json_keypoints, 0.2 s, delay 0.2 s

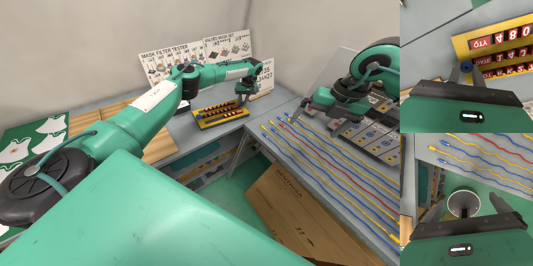R 560 -143 232, 0 0 -100, 0 -100 0, 110. L 803 135 55, 0 0 -100, -46 89 0, 29. Base. Head 29 51. Camera 123 37 561, 55 31 -78, 49 -87 0
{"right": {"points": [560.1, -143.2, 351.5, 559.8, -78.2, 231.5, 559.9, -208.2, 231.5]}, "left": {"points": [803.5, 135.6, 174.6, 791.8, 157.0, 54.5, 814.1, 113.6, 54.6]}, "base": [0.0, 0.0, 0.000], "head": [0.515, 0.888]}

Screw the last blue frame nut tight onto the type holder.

{"right": {"points": [560.1, -143.2, 351.7, 559.9, -78.2, 231.7, 560.0, -208.2, 231.8]}, "left": {"points": [803.5, 136.0, 171.4, 802.2, 167.4, 51.3, 802.0, 103.6, 51.6]}}
